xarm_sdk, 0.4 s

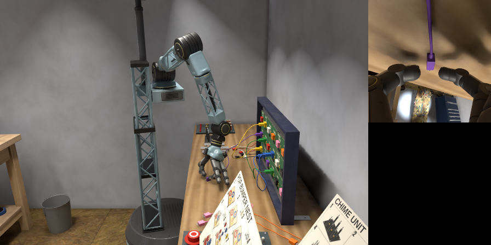R 199 -562 22, -36 -23 -90, 42 -91 6, 29, tips 0 -27 158, 30 125 157, 0 25 160, -30 125 156. Base. Camera -142 -1966 753, 16 95 -28, 98 -18 -5
arm.set_servo_cartesian([198.6, -562.4, 22.2, 176.3, 25.0, 23.3])
arm.set_gripper_position(163)
arm.move_thumb(0.0, -27.3, 157.7)
arm.move_index(30.3, 124.7, 156.8)
arm.move_middle(0.0, 25.2, 159.9)
arm.move_ring(-30.3, 125.1, 156.3)
base.move(0.0, 0.0, 0.0)

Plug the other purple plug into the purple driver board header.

arm.set_servo_cartesian([206.5, -578.7, 15.1, 176.3, 25.0, 19.8])
arm.set_gripper_position(162)
arm.move_thumb(0.0, -27.1, 157.7)
arm.move_index(30.3, 125.0, 156.9)
arm.move_middle(0.0, 26.0, 159.9)
arm.move_ring(-30.3, 125.6, 156.9)
